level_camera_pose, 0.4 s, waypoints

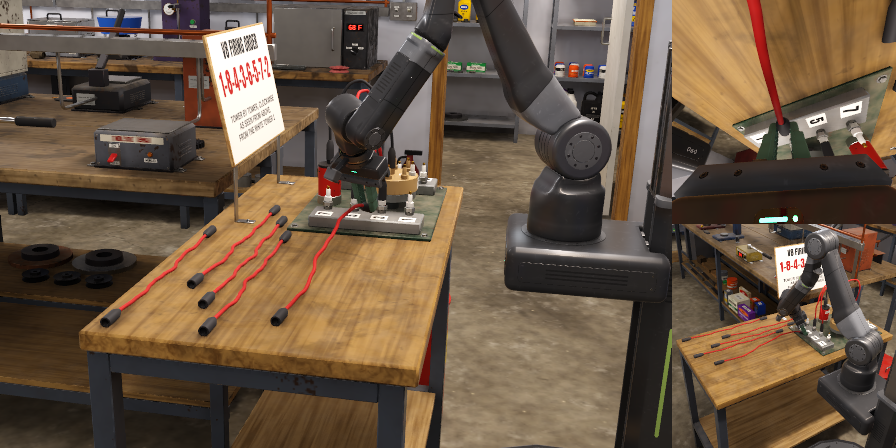R 75 492 1714, 20 90 40, -86 -3 51, 16. Base. Camera 576, 0 30 95, 100 -2 0
R519623678520590540414497551016 B500500500

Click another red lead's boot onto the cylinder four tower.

R534614675498600501442498581000 B501500500
